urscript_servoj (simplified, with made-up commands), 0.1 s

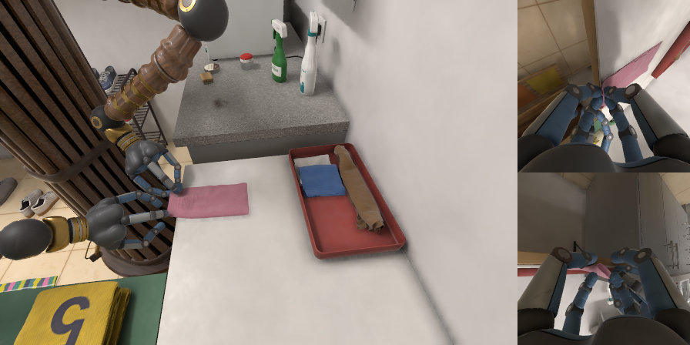R joints 103 74 -142 134 74 -19 -86, 392 -192 827, 39 72 -58, -42 70 58, 43, tips 0 -31 179, 31 0 179, 0 31 179, -31 0 179. L joints -15 88 -140 133 24 -99 46, 400 -102 842, 72 -20 -67, 43 88 19, 3, tips 0 12 178, 14 -3 178, 2 -11 177, -10 2 177. Torso joints 346. Base. Camera 834 -444 1419, -26 62 -74, 94 33 -5
right: servoj([1.7931, 1.2856, -2.4723, 2.3316, 1.2956, -0.3242, -1.4943])
right: rq_move(199)
right: set_thumb([0.000, -0.031, 0.179])
right: set_index([0.031, 0.000, 0.179])
right: set_middle([0.000, 0.031, 0.179])
right: set_ring([-0.031, 0.000, 0.179])
left: servoj([-0.2682, 1.5326, -2.4355, 2.3138, 0.4256, -1.7317, 0.8001])
left: rq_move(252)
left: set_thumb([0.000, 0.012, 0.178])
left: set_index([0.014, -0.003, 0.178])
left: set_middle([0.002, -0.011, 0.177])
left: set_ring([-0.010, 0.002, 0.177])
set_torso([0.346])
set_base([0.000, 0.000, 0.0000])

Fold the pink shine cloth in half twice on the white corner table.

right: servoj([1.7311, 1.3311, -2.4928, 2.2922, 1.5679, -0.2385, -1.7441])
right: rq_move(208)
right: set_thumb([0.000, -0.030, 0.179])
right: set_index([0.029, 0.000, 0.179])
right: set_middle([0.000, 0.029, 0.179])
right: set_ring([-0.029, 0.000, 0.179])
left: servoj([-0.2753, 1.5314, -2.4338, 2.3064, 0.4366, -1.7353, 0.7927])
left: rq_move(255)
left: set_thumb([0.000, -0.006, 0.166])
left: set_index([-0.014, 0.000, 0.159])
left: set_middle([0.000, 0.014, 0.160])
left: set_ring([0.015, 0.000, 0.160])
set_base([0.000, 0.000, -0.0004])
